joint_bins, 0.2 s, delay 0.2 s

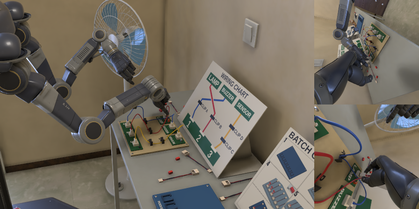R joints 5 46 -36 60 51 -57 -80, 644 10 51, 53 0 -85, 1 100 1, 3, tips 15 35 125, 15 61 126, 7 45 65, -10 42 57, -21 41 52. L joints 1 29 14 100 39 -103 -100, 530 171 142, 58 -1 -81, 1 100 0, 18, tips 15 -24 125, 15 -70 125, 7 -44 74, -10 -40 66, -22 -39 59. Torso joints 531. Base. Camera 210 -1248 814, 26 84 -48, 96 -30 1

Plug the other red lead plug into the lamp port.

128 127 128 128 128 129 127 0 128 128 128 128 128 128 128 128 128 128 128 128 128 128 128 128 128 128 128 128 128 128 48 128 128 128 128 128 128 128 128 128 128 128 128 128 128 128 128 128 128 128
